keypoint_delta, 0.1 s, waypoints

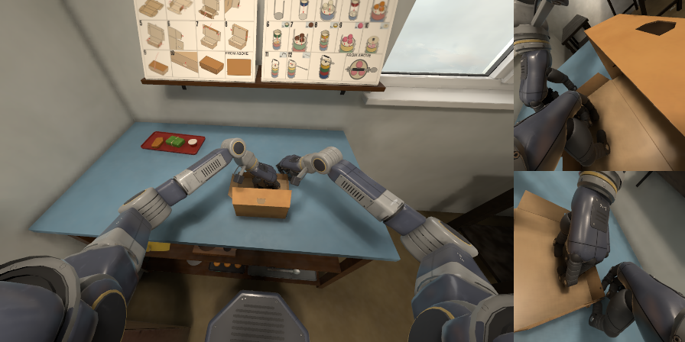R 123 555 464, 2 99 13, -68 -8 73, 10, tips 17 29 106, 18 65 108, 6 43 74, -10 40 66, -21 39 59. L 38 577 415, 2 100 0, -100 2 7, 10, tips 18 -29 106, 18 -64 108, 6 -43 74, -9 -40 65, -21 -39 59. Base. Head 4 48. Camera 574, 0 74 67, 100 0 0

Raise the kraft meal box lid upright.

R504502507497500497504501491t502501500i500500500m500500500r500500500l500500500 L500498500495500500504500500t501501502i499496503m500500500r500500500l500500500 B501500500 E498500
